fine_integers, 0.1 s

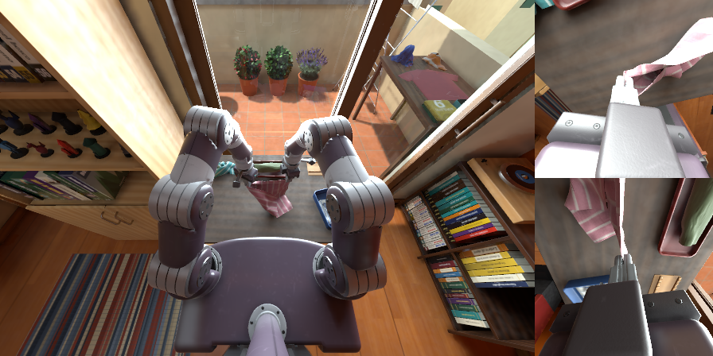R 476 -104 159, -1 0 -100, 97 26 -1, 2. L 450 93 161, 1 0 -100, -50 -87 0, 2. Base. Head 0 57. Camera 13 0 894, 54 0 -84, 0 -100 0
47570,-10405,15890,-19109,-24872,103,194,45019,9260,16099,30358,-8079,152,198,0,0,0,3,10015

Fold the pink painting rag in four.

48362,-11364,17995,-19649,-24440,94,304,46406,8347,18163,29988,-9337,117,301,0,-5,2,-18,10011
